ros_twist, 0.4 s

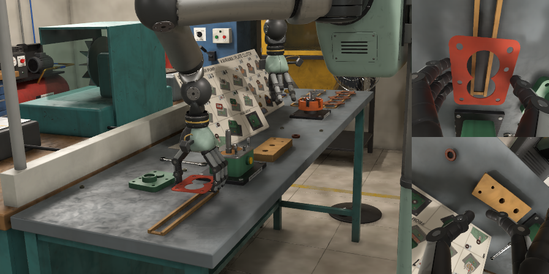R 406 -381 171, 0 0 -100, -64 77 1, 17, tips 0 -19 145, 23 102 129, 0 16 147, -23 102 130. L 418 193 56, 1 0 -100, 100 1 1, 94, tips 0 59 145, 23 -52 146, 0 -52 146, -23 -52 146. Base. Camera -183 1358 511, 43 -87 -25, -90 -44 -4

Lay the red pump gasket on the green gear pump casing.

right_twist: {linear: {x: 0.000, y: 0.001, z: 0.000}, angular: {x: 0.00, y: 0.00, z: 0.00}}
right_gripper: {position: 0.018}
right_thumb: {thumb_x: 0.000, thumb_y: 0.000, thumb_z: 0.000}
right_index: {index_x: 0.000, index_y: 0.000, index_z: 0.000}
right_middle: {middle_x: 0.000, middle_y: 0.000, middle_z: 0.000}
right_ring: {ring_x: 0.000, ring_y: 0.000, ring_z: 0.000}
left_twist: {linear: {x: 0.001, y: -0.058, z: 0.161}, angular: {x: 0.00, y: 0.00, z: 0.00}}
left_gripper: {position: 0.079}
left_thumb: {thumb_x: 0.000, thumb_y: 0.000, thumb_z: 0.000}
left_index: {index_x: 0.000, index_y: 0.000, index_z: 0.000}
left_middle: {middle_x: 0.000, middle_y: 0.000, middle_z: 0.000}
left_ring: {ring_x: 0.000, ring_y: 0.000, ring_z: 0.000}
cmd_vel: {linear: {x: 0.000, y: 0.000}, angular: {z: 0.000}}
